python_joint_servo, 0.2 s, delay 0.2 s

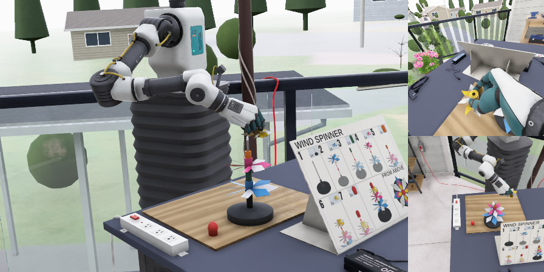R joints -6 62 115 79 -44 35, 453 -310 246, 5 67 -74, 100 -8 0, 9, tips 15 29 124, 16 62 125, 7 45 64, -10 41 57, -22 41 51. Torso joints 448. Base. Camera 1102 -1669 595, -51 83 -24, 86 51 -6
arm.servo_j([-0.108, 1.090, 2.010, 1.385, -0.773, 0.605])
arm.gripper.move(0.009)
arm.move_thumb(0.015, 0.029, 0.124)
arm.move_index(0.016, 0.062, 0.125)
arm.move_middle(0.007, 0.045, 0.064)
arm.move_ring(-0.010, 0.041, 0.057)
arm.move_little(-0.022, 0.041, 0.051)
torso.move(0.448)
base.move(0.000, 0.000, 0.000)

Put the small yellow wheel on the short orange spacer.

arm.servo_j([0.162, 1.162, 1.712, 1.726, -1.009, 0.304])
arm.gripper.move(0.000)
arm.move_thumb(0.016, 0.041, 0.121)
arm.move_index(0.017, 0.051, 0.122)
arm.move_middle(0.007, 0.045, 0.063)
arm.move_ring(-0.011, 0.042, 0.056)
arm.move_little(-0.021, 0.041, 0.051)
